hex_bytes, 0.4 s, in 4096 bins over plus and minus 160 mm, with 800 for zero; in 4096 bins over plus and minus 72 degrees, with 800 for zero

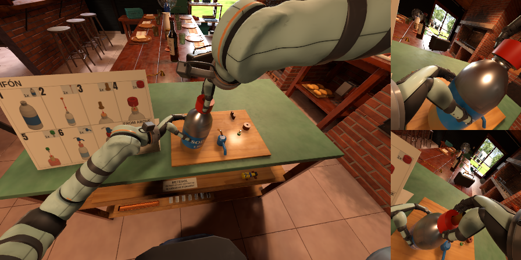R 36 223 296, -16 99 4, 8 -3 100, 42, tips 13 9 105, 20 64 105, 6 64 105. L -8 341 303, 95 30 0, 2 -6 -100, 76, tips 5 9 102, 19 -78 106, 4 -80 106. Base. Camera 464, 3 76 65, 100 -4 0

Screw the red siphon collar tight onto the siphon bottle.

800800800800800800A888008008008008008008008008008008008008008008000008049247D380E6ED7FD80576C7FF800800800
